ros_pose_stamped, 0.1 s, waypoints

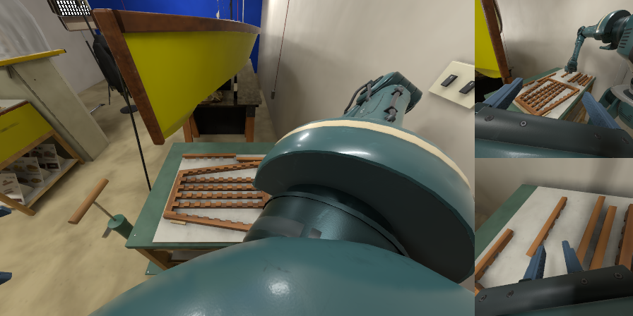R 107 -563 100, -23 -75 -63, -95 30 -1, 31. L 446 97 335, -25 -97 -7, -94 26 -21, 110. Base. Head -53 43. Camera 79 -66 612, 44 -58 -69, -80 -60 0
right_pose: {position: {x: 0.1069, y: -0.5627, z: 0.0999}, orientation: {x: 0.533, y: -0.727, z: 0.259, w: 0.347}}
right_gripper: {position: 0.0312}
left_pose: {position: {x: 0.4462, y: 0.0969, z: 0.3353}, orientation: {x: 0.386, y: -0.621, z: 0.472, w: 0.492}}
left_gripper: {position: 0.1100}
base: {forward: 0.0000, left: 0.0000, turn_left: 0.000}
head: {pan: -0.926, tilt: 0.758}

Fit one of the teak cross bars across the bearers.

right_pose: {position: {x: 0.0735, y: -0.5721, z: 0.0948}, orientation: {x: 0.443, y: -0.786, z: 0.211, w: 0.376}}
left_pose: {position: {x: 0.4459, y: 0.0970, z: 0.3355}, orientation: {x: 0.386, y: -0.621, z: 0.473, w: 0.492}}
head: {pan: -0.918, tilt: 0.758}
